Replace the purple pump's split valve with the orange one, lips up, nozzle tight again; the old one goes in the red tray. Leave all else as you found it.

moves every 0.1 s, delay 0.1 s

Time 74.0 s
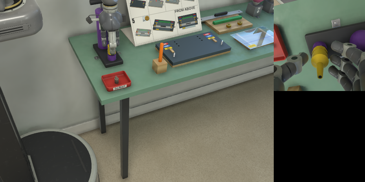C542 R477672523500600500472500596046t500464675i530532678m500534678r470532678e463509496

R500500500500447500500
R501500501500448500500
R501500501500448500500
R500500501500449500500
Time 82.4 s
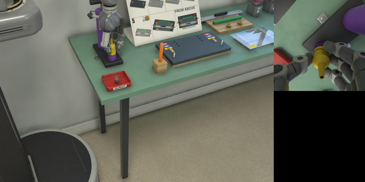C542 R476673523500600500540500592028t500476675i530516676m500528679r470516676e459508503

Rt500499500i500501500m500502500r500501500
Rt500498500i500503500m500504500r500503501
Rt500497500i500505500m500505500r500505500
Rt500490500i500513501m500507499r500513501
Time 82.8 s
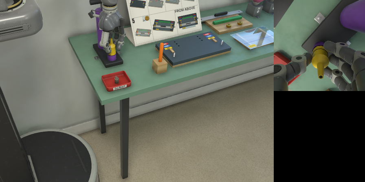C542 R476673523500600500543500591034t500473675i530518676m500531679r470518676e458508503

R500501500t500489500i500513501m500503499r500513501
Rt500493500i500511501m500500499r500511501
R500500500500498500500t500498500i500506501r500506501
R500499500500481500500
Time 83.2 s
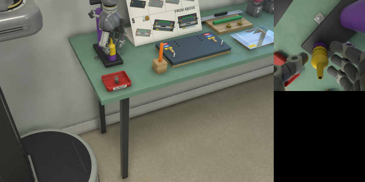C542 R476673523500600500542500591047t500464676i530531677m500534678r470531677e459508503

R500499500500460500500m500499500
R501500500500449500500
R501500500500447500500
R501500500500447500500
